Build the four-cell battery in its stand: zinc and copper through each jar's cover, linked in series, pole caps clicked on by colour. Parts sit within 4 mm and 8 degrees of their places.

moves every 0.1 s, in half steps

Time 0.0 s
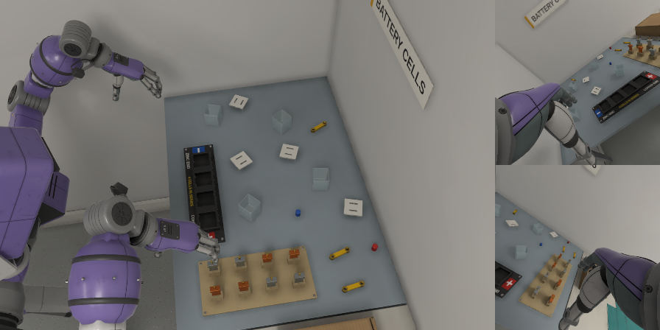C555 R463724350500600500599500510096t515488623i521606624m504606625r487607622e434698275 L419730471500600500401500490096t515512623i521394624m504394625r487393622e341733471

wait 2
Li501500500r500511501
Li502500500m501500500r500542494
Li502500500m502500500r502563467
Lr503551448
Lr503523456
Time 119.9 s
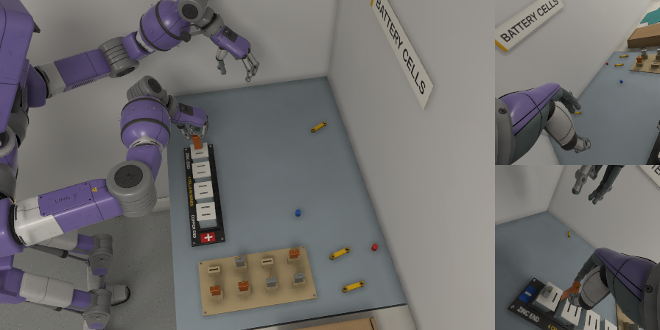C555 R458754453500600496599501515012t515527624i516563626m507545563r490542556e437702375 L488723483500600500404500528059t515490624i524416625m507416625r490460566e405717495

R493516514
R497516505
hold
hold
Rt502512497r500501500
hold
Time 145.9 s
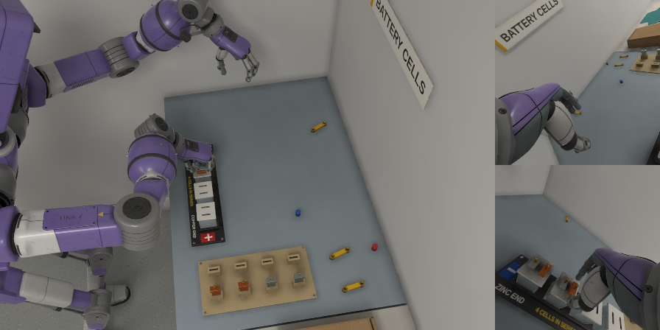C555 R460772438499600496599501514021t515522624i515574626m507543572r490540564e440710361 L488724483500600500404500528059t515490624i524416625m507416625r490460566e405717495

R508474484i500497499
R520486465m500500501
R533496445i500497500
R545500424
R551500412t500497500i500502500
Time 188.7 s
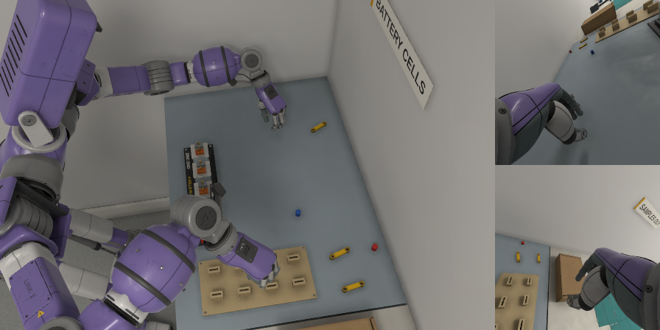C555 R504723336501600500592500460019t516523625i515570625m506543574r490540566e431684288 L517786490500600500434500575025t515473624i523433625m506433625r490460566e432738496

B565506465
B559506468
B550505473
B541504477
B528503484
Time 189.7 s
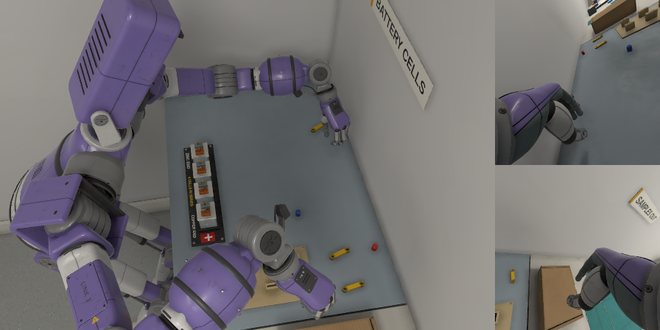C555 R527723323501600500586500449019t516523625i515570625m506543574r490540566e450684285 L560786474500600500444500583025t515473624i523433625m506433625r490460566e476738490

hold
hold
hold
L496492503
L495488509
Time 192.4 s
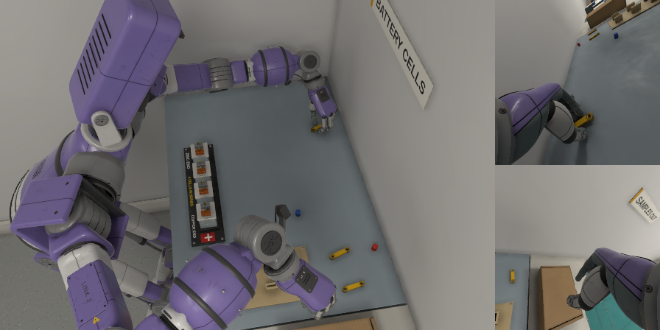C555 R528724323500600500586500449019t516523625i515570625m506543574r490540566e450684285 L553793493500600500444500583021t516472625i523436625m506436625r490460566e472737496

Lt499495500i500504500m500505500
Lt499494499i500504500m500505500
Lt499494499i500504500m500505500
Lt500494499i500504500m500505500
Lt500495500i500504500m500505500
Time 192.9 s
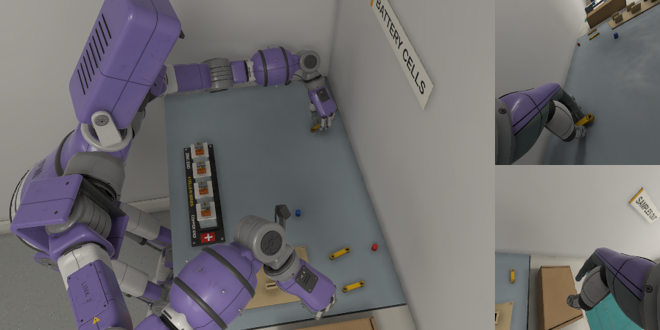C555 R528724323500600500586500449019t516523625i515570625m506543574r490540566e450684285 L553793493500600500444500583011t515468624i523442625m507443625r490460566e472737496

Lt500495500i500504500m500505500
Lt500500499i500505500m500499500
Lt500495498i500501499m500502498r500500499
Lt501489497i499502499m499504498r500500497
Lt502483495i499504498m499507497
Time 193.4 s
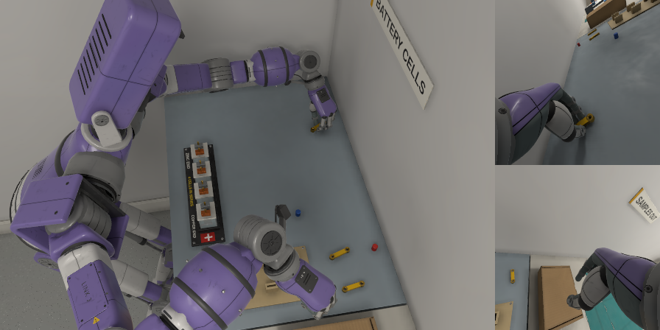C555 R528724323500600500586500449019t516523625i515570625m506543574r490540566e450684284 L553793493500600500444500583008t515467624i523443625m506445625r490460564e472737496

Li499505498r500500497
L499504497i499506498m500507497r500500497
L498494495t501486496r500500497
L495482488r500500497
L486478475r500500497
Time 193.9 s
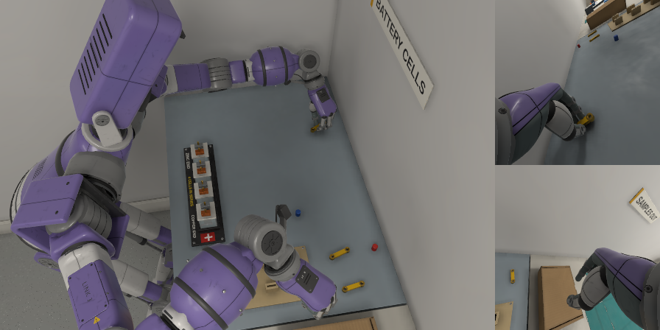C555 R528724323500600500586500449019t516523625i515570625m506543574r490540566e450684284 L552791491500600500444500583007t515466624i524443625m507444625r490460560e471738497

L475484456
L465488433500498500500r500499497
L456486415500496500500
L449486402
L449486402499498502500i499507497r500499499
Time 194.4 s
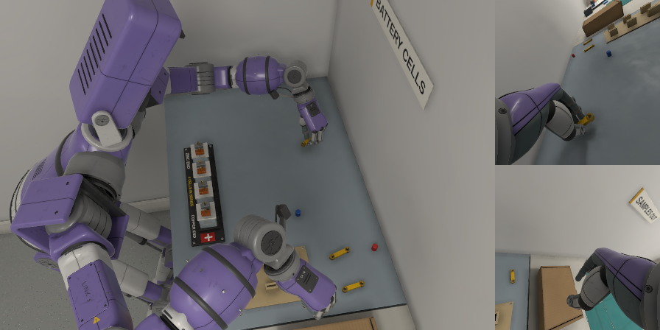C555 R528724323500600500586500449019t516523625i515570625m506543574r490540566e450684285 L542787471500600501443500582007t515466624i524443625m507444625r490459556e459745501

L451486406499496502500
L454486414
L463492432498498499500
L476498454
L487508473
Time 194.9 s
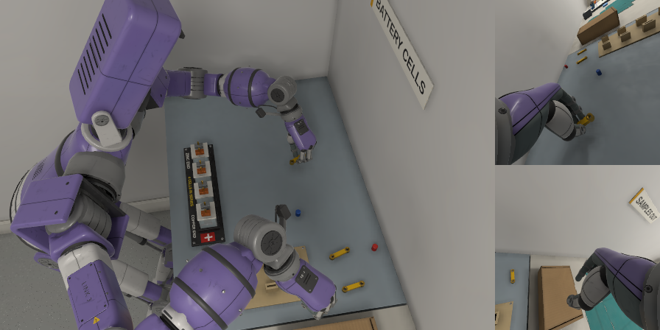C555 R528724323500600500586500449019t516523625i515570625m506543574r490540566e450684285 L533785454501600500441500581007t515466624i524444625m507444625r490458556e453749500

L493516487
L497514496
L500506500
hold
hold
R500498500
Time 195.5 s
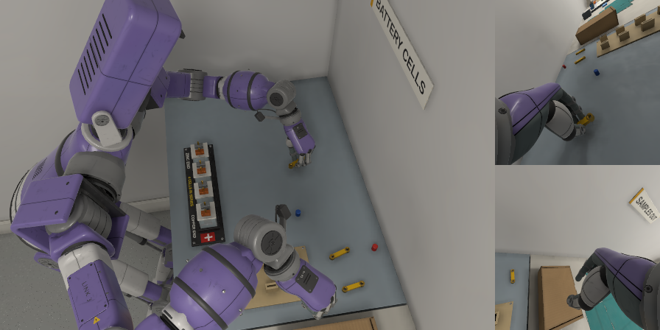C555 R528724323500600500586500449019t516523625i515570625m506543574r490540566e450684285 L532787453500600500441500581007t515466624i524444625m507444625r490458556e452750500

R500486500e504512500 L502486501e503480508
R500468500e507514499 L504468500e504456511
R500454500499500497500e507506504 L504450500e502442510
R500448500e506496505 L502448501e499440506
R500458500500500500500e505492507 L497456501500500500500e496444503
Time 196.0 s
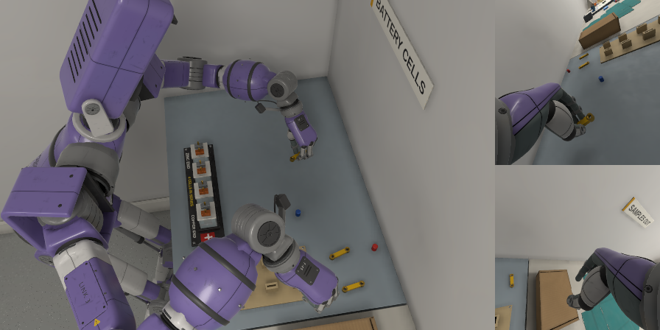C555 R528713323502600500586498450019t516523625i515570625m506543574r490540566e451685285 L533777453501600500441500581007t515466624i524444625m507444625r490458556e453740502

R500474500e505496507 L497474501e496458500
R500496500501500503500e505510507 L496494498e497478501
Re504512502 L496508498
hold
L502496501500500500500
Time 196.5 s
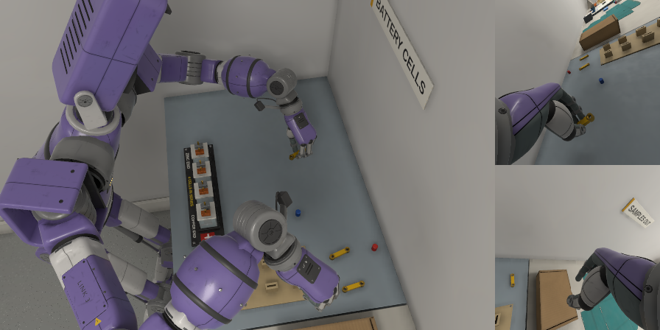C555 R528712323500600501586500450019t516523625i515570625m506543574r490540566e452685286 L532776453501600500441500581007t515466624i524444625m507444625r490458556e452734502

hold
B499500501
L500500500i499506498m499508496r500499500 B498499506
B497497515
B495495525
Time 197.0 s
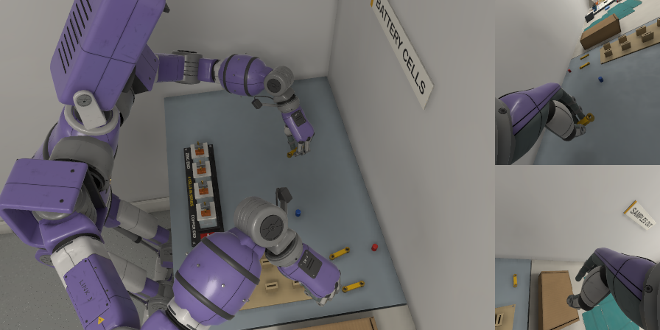C555 R529712326500600501588500452019t516523625i515570625m506543574r490540566e454685287 L530776456500600500439500579007t515466624i524443625m507444625r490457556e450734502

B492493535
B489492546
B488490555
B486488563
B485486570
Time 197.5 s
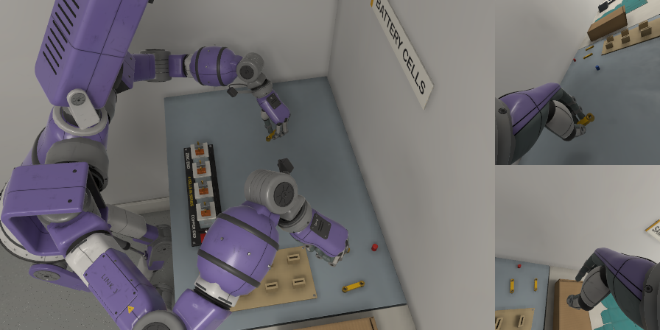C555 R535712346500600501595500469019t516523625i515570625m506543574r490540566e467685293 L512776474500600500425500567007t515466624i524443625m507444625r490457556e427734505

B483485576
B483484580
R500500500 B482484582
B482484584
B482484585
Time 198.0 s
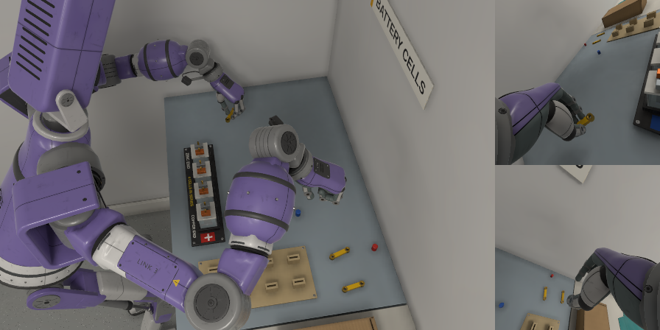C555 R536712379500600501600500497019t516523625i515570625m506543574r490540566e486685308 L477776495500600500409500542007t515466624i524443625m507444625r490457556e388734500

B482483585
B482483583
B483484579
B484486575
B485487569
